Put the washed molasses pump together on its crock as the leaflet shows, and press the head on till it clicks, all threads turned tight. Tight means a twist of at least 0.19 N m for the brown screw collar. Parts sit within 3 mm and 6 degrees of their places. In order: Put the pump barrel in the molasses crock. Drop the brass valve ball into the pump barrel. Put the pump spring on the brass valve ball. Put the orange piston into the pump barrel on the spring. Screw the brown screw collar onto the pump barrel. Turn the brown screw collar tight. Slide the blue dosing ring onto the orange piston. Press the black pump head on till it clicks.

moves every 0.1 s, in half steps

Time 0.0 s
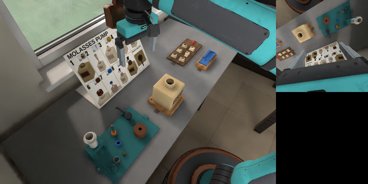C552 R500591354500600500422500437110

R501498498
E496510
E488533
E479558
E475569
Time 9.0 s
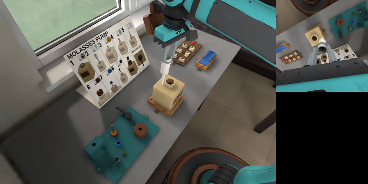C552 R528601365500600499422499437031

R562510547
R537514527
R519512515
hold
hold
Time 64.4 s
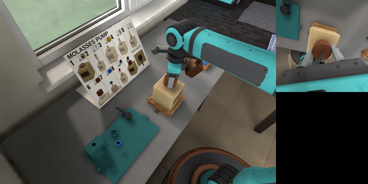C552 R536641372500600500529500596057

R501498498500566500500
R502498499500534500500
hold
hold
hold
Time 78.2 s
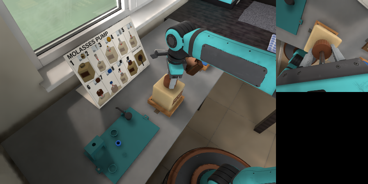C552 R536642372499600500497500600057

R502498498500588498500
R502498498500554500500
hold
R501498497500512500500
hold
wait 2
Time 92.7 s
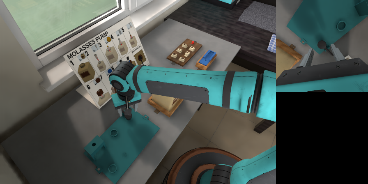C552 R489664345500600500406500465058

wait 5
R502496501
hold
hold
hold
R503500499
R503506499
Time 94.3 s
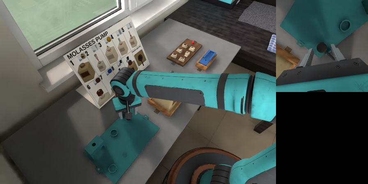C552 R489671346500600500406500465058

R502516501
R502506501
hold
hold
R503498499500500500460
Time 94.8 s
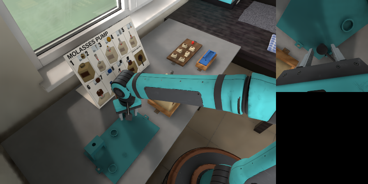C552 R489674346500600500406500465058

R503500499500500500460
R503500499500500500460
R503498499500500500463
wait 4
R501496498
R500488500
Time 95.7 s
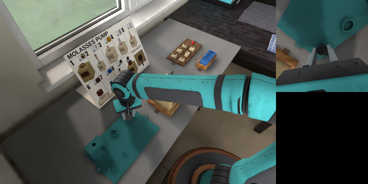C552 R489674346500600500406500465034

R502472501
R504452501
R509424503
R517404506
R529390515
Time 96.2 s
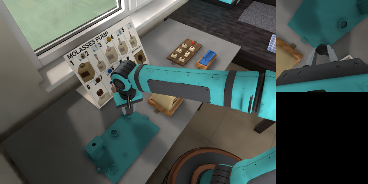C552 R490661347500600500406500465034

R541386522
R555388529
R566396535
R577402539
R584410544
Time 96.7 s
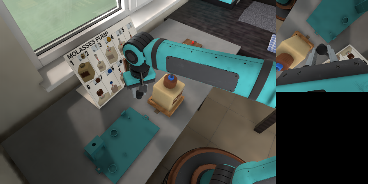C552 R503639354499600500406499465034

R592416547
R593420549
R595422550
R593424549
R591428549
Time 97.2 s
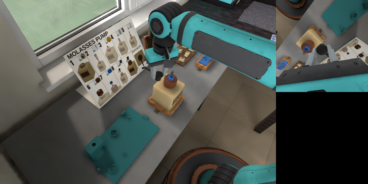C552 R522622364499600500406499465034

R588432545
R575446539
R559460530
R537478520
R521488512
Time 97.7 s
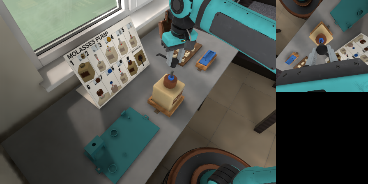C552 R535613372500600500406500465034

hold
hold
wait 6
R501500496500496500500
R501500496500490500500
R501500498500478500500
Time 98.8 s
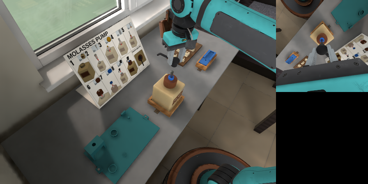C552 R536613372500600500407500463034

R501500498500466500500
R501502498500458500500
R501502498500454500500
R501502498500454500500
R501502498500454500500
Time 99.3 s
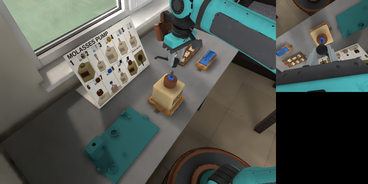C552 R536613372500600500422500438034

R501502498500454500500
R501502499500452500500
R501502499500452500500
R502502499500454500500
R500502497501454502500
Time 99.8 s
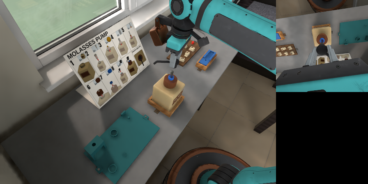C552 R536614372500600500448500415034

R501500497501454502500
R501500497500454500500
R502502499500454500500
R502502499500454500500
R501502498500452500500
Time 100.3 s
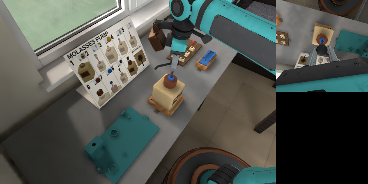C552 R536615372500600500480500402034

R502500498500452500500
R500502498500454500500
R500502498500454500500
R500502498500454500500
R502502498500452500500
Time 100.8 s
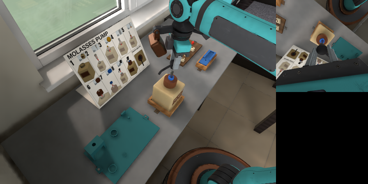C552 R536616372500600500511500401034

R502500498500454500500
R502500498500454500500
R501500498500454500500
R501502498500452500500
R501502498500454500500
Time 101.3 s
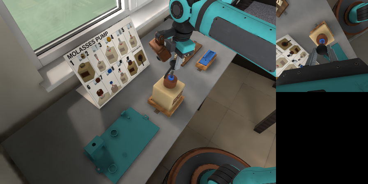C552 R536616372500600500548500412034

R501502498500454500500
R501502498500454500500
R501502498500452500500
R501502498500452500500
R501502499500454500500
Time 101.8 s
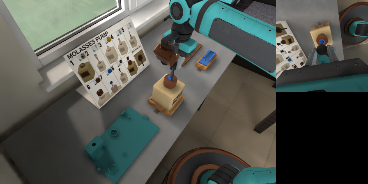C552 R536617372500600500573500432034

R502502499500454500500
R502502499500454500500
R502502499500454500500
R501502497500454500500
R501502497500454500500
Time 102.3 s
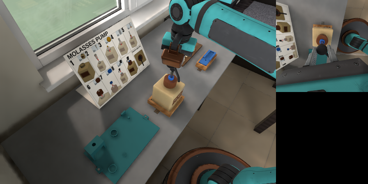C552 R536618372500600500593500464034

R501502497500452500500
R501502497500452500500
R501502498500454500500
R502500498500454500500
R502500500500454500500
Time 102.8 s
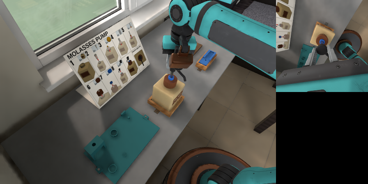C552 R536619371500600500600500498034

R502502500500454500500
R500504498500456500500
R500508498500462500500
R500512498500472500500
R502516499500484500500
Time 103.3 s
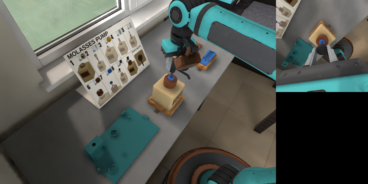C552 R536621372500600500596500528034

R502518499
R501518498
R501522498
R501522498
R501522498
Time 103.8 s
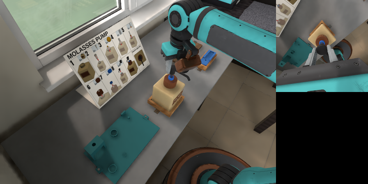C552 R536624372500600500595500531034

R501520498
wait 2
R501512498
R501508498
R501498498
R501486496
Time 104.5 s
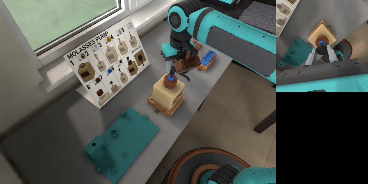C552 R536624372500600500595500531034

R501474496
R501464496
R501470498
R501478498
hold
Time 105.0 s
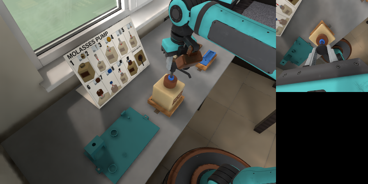C552 R536619371500600500595500531034

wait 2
R501494498
R501498498
R501506498
R501514498
R501522498
R501524498
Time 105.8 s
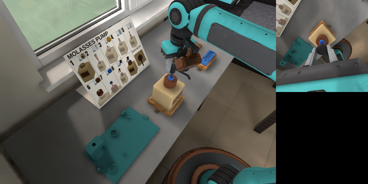C552 R536621371500600500595500531034

R503518499
R503512499
hold
R501500498
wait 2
R501500498500500500536
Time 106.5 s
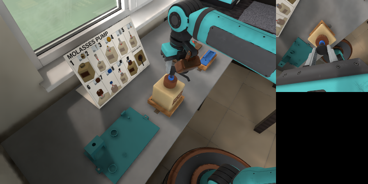C552 R536624371500600500595500531034

hold
hold
hold
hold
hold
R501496498500500500540
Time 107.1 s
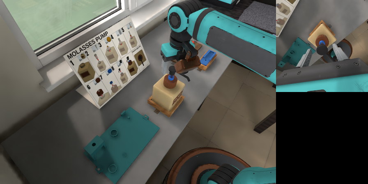C552 R536624371500600500595500531070

R501492498
R501480498
R503464499
R503446499
R503432499
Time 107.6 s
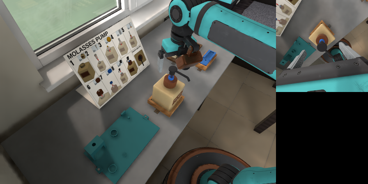C552 R536618371500600500595500531110

R501426498
R501430498
R501444498
R501462498
R501480498
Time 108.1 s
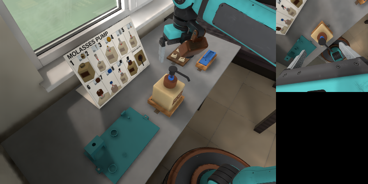C552 R536606371500600500595500531110

hold
hold
hold
hold
hold
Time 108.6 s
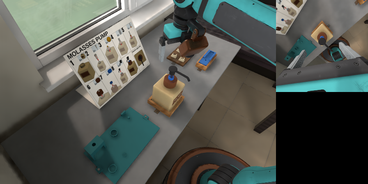C552 R536606371500600500595500531110

hold
hold
hold
hold
hold
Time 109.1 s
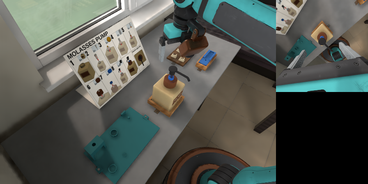C552 R536606371500600500595500531110

done
